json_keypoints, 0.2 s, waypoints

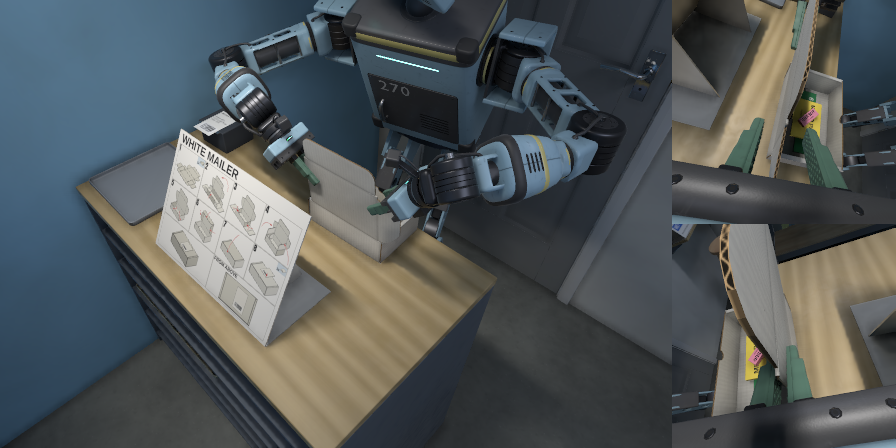R 509 -50 163, 5 79 -61, 98 -14 -11, 8. L 550 139 206, -18 -70 -69, -98 15 9, 44. Base. Camera 1184 434 836, -60 -38 -71, -53 85 -2
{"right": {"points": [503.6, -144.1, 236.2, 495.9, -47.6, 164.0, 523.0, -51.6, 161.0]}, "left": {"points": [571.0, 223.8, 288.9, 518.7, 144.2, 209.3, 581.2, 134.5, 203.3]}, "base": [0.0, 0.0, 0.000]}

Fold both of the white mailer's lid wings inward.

{"right": {"points": [503.6, -143.6, 234.9, 499.6, -48.1, 161.6, 519.3, -51.0, 159.5]}, "left": {"points": [586.0, 256.5, 299.0, 535.6, 176.7, 219.1, 594.2, 167.6, 213.5]}, "base": [0.1, 0.1, 0.000]}
